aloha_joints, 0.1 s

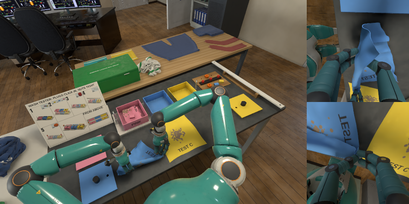R joints 135 64 -89 125 117 -76 152, 358 -80 51, -18 7 -98, 37 -92 -13, 0, tips 0 -7 144, 12 6 145, -12 7 146. L joints 140 70 -96 128 -61 73 81, 355 109 53, -17 -7 -98, 98 0 -17, 0, tips 0 7 144, 12 -6 146, -12 -5 146. Torso joints 336. Base. Camera -13 68 850, 66 -24 -71, -42 -90 -9
[2.444, 1.221, -1.677, 2.242, -1.068, 1.272, 1.411, 0.00, 0.000, 0.007, 0.144, 0.012, -0.006, 0.146, -0.012, -0.005, 0.146, 2.354, 1.119, -1.558, 2.184, 2.048, -1.318, 2.661, 0.00, 0.000, -0.007, 0.144, 0.012, 0.006, 0.145, -0.012, 0.007, 0.146, 0.336, 0.000, 0.000, 0.000]

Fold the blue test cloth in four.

[2.427, 1.224, -1.683, 2.305, -1.085, 1.235, 1.458, 0.00, 0.000, 0.001, 0.141, 0.012, 0.000, 0.143, -0.012, 0.000, 0.143, 2.345, 1.116, -1.572, 2.247, 2.037, -1.280, 2.705, 0.00, 0.000, 0.000, 0.141, 0.012, 0.002, 0.143, -0.012, 0.001, 0.143, 0.336, 0.000, 0.000, 0.000]
